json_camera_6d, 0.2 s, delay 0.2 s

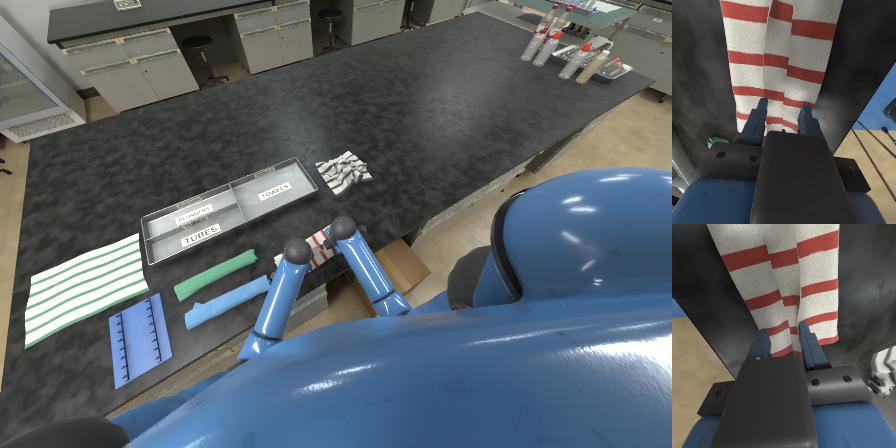R -10 82 867, -14 30 94, -49 -85 20, 43. L -132 148 827, -13 31 94, 49 84 -22, 45. Base. Head -21 59. Camera 1590, 0 -51 -86
{"right": {"position": [-0.010, 0.082, 0.867], "rotation": [-0.859, 0.437, -0.266, -0.492, -0.848, 0.196], "gripper": 0.043}, "left": {"position": [-0.132, 0.148, 0.827], "rotation": [0.863, -0.433, 0.261, 0.490, 0.845, -0.215], "gripper": 0.045}, "base": [0.000, 0.000, 0.000], "head": [-0.372, 1.030]}

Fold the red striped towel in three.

{"right": {"position": [-0.010, 0.083, 0.865], "rotation": [-0.859, 0.438, -0.265, -0.485, -0.861, 0.150], "gripper": 0.042}, "left": {"position": [-0.131, 0.149, 0.825], "rotation": [0.863, -0.435, 0.259, 0.483, 0.860, -0.163], "gripper": 0.042}, "base": [0.000, 0.000, 0.000], "head": [-0.372, 1.030]}
